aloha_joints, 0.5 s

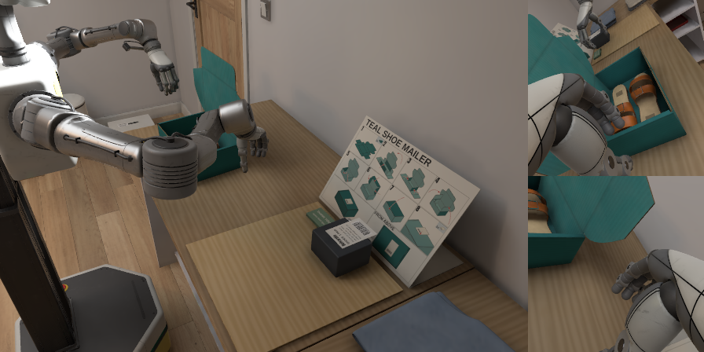R joints 65 79 -73 125 69 -43 28, 595 -244 148, 0 0 -100, 75 66 0, 75, tips 11 5 134, 25 96 135, 6 97 135, -11 98 132. L joints 25 78 -13 129 108 -66 -26, 487 286 195, 2 -9 -100, -26 96 -9, 35, tips 14 -25 134, 25 -76 135, 6 -77 135, -11 -77 131. Torso joints 691. Base. Camera 143 -1246 857, 37 73 -57, 89 -45 0
[0.439, 1.365, -0.224, 2.260, 1.879, -1.157, -0.453, 0.34, 0.014, -0.025, 0.134, 0.025, -0.076, 0.135, 0.006, -0.077, 0.135, -0.011, -0.077, 0.131, 1.130, 1.378, -1.270, 2.189, 1.203, -0.750, 0.490, 0.73, 0.011, 0.005, 0.134, 0.025, 0.096, 0.135, 0.006, 0.097, 0.135, -0.011, 0.098, 0.132, 0.691, 0.000, 0.000, 0.000]

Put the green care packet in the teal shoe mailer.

[0.440, 1.365, -0.225, 2.260, 1.878, -1.157, -0.453, 0.34, 0.015, -0.026, 0.134, 0.025, -0.076, 0.135, 0.006, -0.076, 0.135, -0.011, -0.077, 0.131, 1.079, 1.383, -1.247, 1.957, 1.150, -0.762, 0.626, 0.72, 0.011, 0.005, 0.134, 0.025, 0.096, 0.135, 0.006, 0.097, 0.135, -0.011, 0.097, 0.132, 0.692, 0.000, 0.000, 0.000]
